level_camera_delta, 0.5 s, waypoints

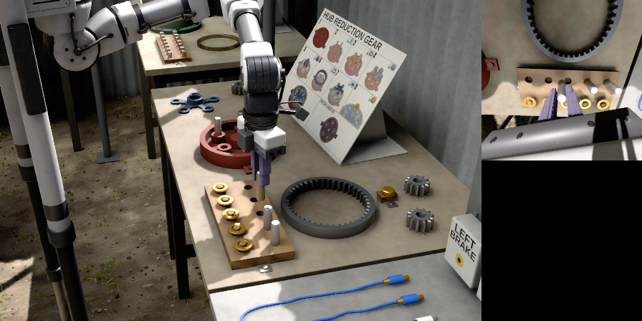R 34 626 1017, 1 100 0, 49 -1 -87, 17. Base. Camera 726, -1 50 87, 100 1 0

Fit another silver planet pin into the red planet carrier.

R509486697500500500491 B500500500
